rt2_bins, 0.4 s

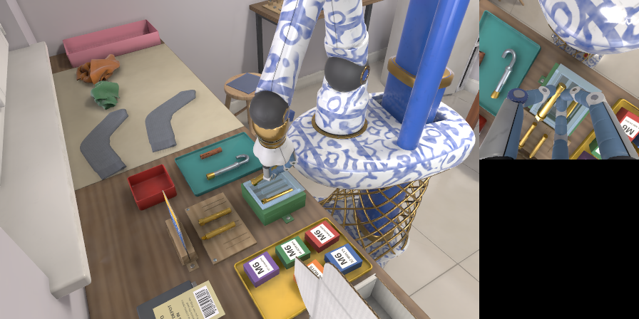R 303 137 96, -15 -32 -94, -30 92 -27, 6, tips 0 -14 144, 5 8 142, -6 8 142. Base. Camera 494 715 675, -13 -74 -66, -97 24 -8

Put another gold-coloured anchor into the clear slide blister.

0 127 127 113 128 128 128 210 128 128 128 128 128 128 128 128 128 128 128 128
